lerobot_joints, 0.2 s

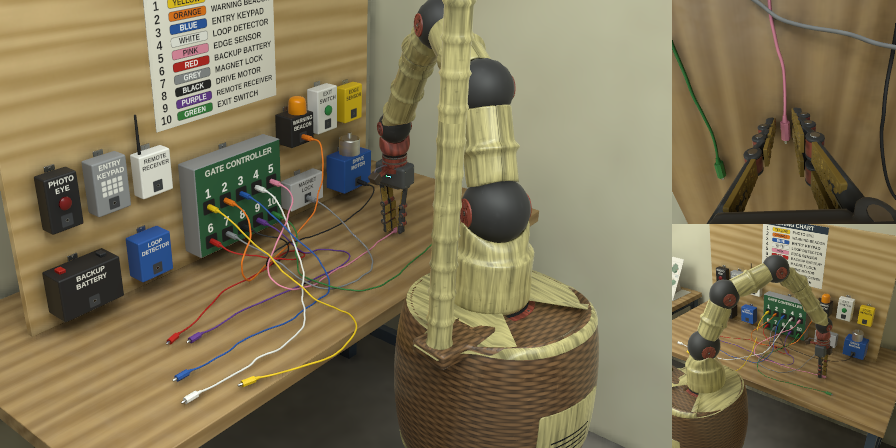R joints 23 24 35 85 -6 34 59, 576 -244 788, 1 -7 -100, 98 21 0, 23. Torso joints 163. Base. Camera -887 1087 1733, 71 -55 -43, -61 -79 0
{"j1.pos": 22.8, "j2.pos": 24.1, "j3.pos": 35.2, "j4.pos": 84.5, "j5.pos": -5.5, "j6.pos": 33.8, "j7.pos": 59.3, "grip.pos": 17, "t1.pos": 163.4, "forward.pos": 0.0, "left.pos": 0.0, "turn_left.pos": 0.0}

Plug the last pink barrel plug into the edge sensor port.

{"j1.pos": 22.8, "j2.pos": 24.6, "j3.pos": 35.6, "j4.pos": 84.4, "j5.pos": -5.6, "j6.pos": 32.9, "j7.pos": 59.5, "grip.pos": 17, "t1.pos": 163.4, "forward.pos": 0.0, "left.pos": 0.0, "turn_left.pos": 0.0}
